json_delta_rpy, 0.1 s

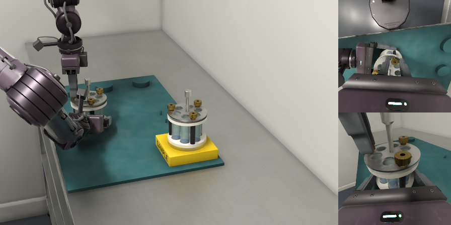R 404 -15 34, 35 87 -35, 93 -38 0, 103. L 368 11 120, 0 0 -100, 22 98 0, 27. Base. Camera 173 -1420 748, 29 85 -44, 95 -32 0

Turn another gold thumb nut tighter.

{"right": {"grip": 0.86}, "left": {"position": {"x": 0.9, "y": 0.3, "z": -1.9}}}
